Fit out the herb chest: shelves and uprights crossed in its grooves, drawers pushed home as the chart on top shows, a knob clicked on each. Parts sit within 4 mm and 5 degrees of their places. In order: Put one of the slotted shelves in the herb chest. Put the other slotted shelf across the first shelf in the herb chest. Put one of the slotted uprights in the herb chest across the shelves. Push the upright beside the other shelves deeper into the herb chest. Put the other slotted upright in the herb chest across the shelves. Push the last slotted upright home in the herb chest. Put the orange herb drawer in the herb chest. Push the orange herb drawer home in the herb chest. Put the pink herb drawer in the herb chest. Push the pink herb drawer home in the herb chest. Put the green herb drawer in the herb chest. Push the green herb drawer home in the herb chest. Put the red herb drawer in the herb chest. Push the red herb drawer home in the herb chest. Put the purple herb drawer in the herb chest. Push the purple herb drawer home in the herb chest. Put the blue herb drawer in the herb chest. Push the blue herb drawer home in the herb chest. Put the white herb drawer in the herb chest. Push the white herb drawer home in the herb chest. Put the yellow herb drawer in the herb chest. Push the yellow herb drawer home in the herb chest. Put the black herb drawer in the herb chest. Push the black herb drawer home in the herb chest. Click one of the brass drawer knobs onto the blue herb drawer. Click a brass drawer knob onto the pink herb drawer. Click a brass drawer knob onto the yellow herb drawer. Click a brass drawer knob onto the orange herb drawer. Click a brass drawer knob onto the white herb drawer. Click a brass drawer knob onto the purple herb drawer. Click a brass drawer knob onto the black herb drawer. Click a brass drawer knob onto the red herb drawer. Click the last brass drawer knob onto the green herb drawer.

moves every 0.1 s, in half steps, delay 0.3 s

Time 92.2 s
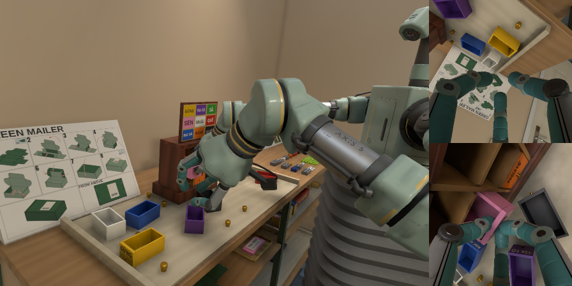C514 R496578462461587530571549449004t500483648i505505644m495505645e563525500 L498554365454577543527559424024t500520647i517490647m483490647e577535299

Rm498501500
R504496500i501500500
R506480499
R511464495502500504500t500501500i499500500
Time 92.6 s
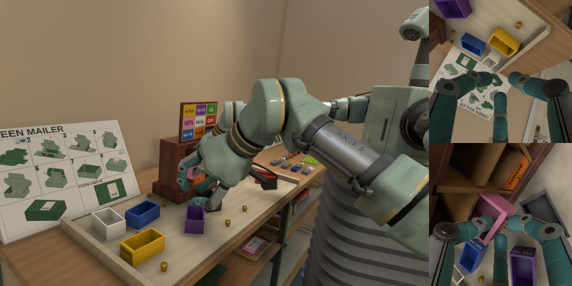C514 R496577462460587530570550449021t500481647i516509647m484509647e563525500 L498554365454577543527559424024t500520647i517490647m483490647e577535300

R521464488509500516500
R530480480519500528500
R534502478528500538500
R529518478530500541500
